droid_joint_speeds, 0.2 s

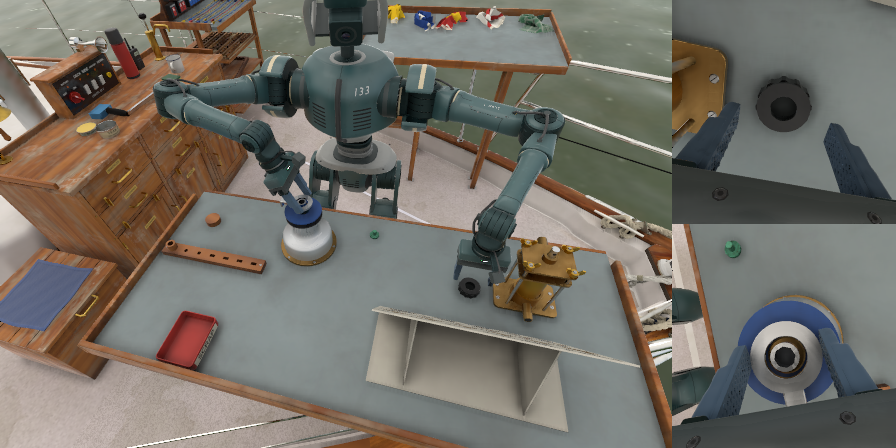R joints 107 40 -99 116 -70 63 -18, 388 -43 1079, 0 42 -91, 100 0 0, 59. L joints 98 72 -110 95 -89 78 22, 443 426 948, 0 1 -100, 0 -100 -1, 74. Torso joints 436. Base. Camera 997 249 1724, -63 -21 -75, -26 96 -5

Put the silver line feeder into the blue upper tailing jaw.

[-0.04, 0.00, -0.03, 0.02, -0.05, -0.04, 0.01, 0.53, 0.00, 0.00, 0.00, 0.00, 0.00, 0.00, 0.00, 0.33, 0.000, 0.000, 0.000, 0.00]
